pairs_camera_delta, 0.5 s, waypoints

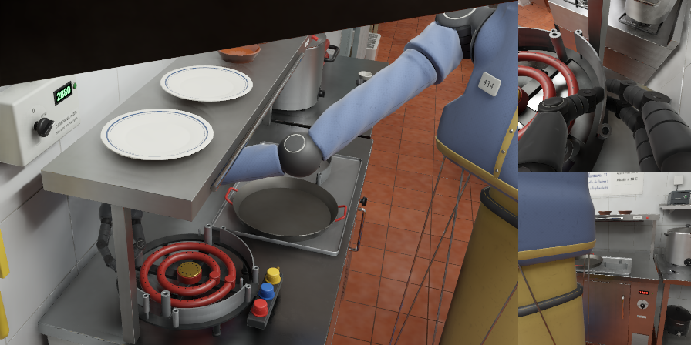R -348 229 1449, 8 93 -36, -98 0 -21, 0, tips 0 -10 176, 15 9 177, -15 8 178. Base. Camera 1070, 5 -86 -51

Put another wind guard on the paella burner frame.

position x=+0 y=+13 z=+9 rotation rx=-0.2 ry=+0.1 rz=-0.1 thumb thumb_x=+0 thumb_y=+25 thumb_z=-15 index index_x=+0 index_y=-20 index_z=-10 middle middle_x=+0 middle_y=-21 middle_z=-10 | base forward=+0 left=+0 turn_left=+0.0
